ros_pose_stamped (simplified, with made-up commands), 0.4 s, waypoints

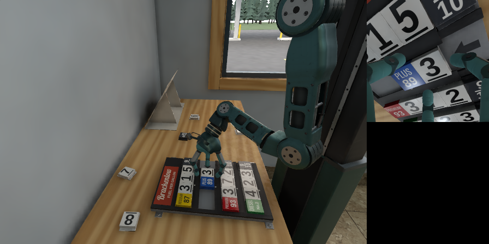R 229 -153 45, 5 11 -99, -99 -10 -6, 74, tips 0 -46 152, 39 23 152, -39 22 153. Base. Camera 489 392 573, -25 -85 -47, -96 29 -1
pose: {position: {x: 0.2290, y: -0.1527, z: 0.0447}, orientation: {x: -0.741, y: 0.669, z: 0.017, w: 0.060}}
gripper: {position: 0.0740}
thumb: {thumb_x: 0.0000, thumb_y: -0.0457, thumb_z: 0.1524}
index: {index_x: 0.0392, index_y: 0.0227, index_z: 0.1522}
middle: {middle_x: -0.0388, middle_y: 0.0224, middle_z: 0.1526}
base: {forward: 0.0000, left: 0.0000, turn_left: 0.000}

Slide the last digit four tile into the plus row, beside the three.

pose: {position: {x: 0.1724, y: -0.2818, z: 0.0649}, orientation: {x: -0.747, y: 0.664, z: -0.005, w: 0.032}}
gripper: {position: 0.0970}
thumb: {thumb_x: 0.0000, thumb_y: -0.0568, thumb_z: 0.1524}
index: {index_x: 0.0489, index_y: 0.0283, index_z: 0.1521}
middle: {middle_x: -0.0490, middle_y: 0.0283, middle_z: 0.1525}
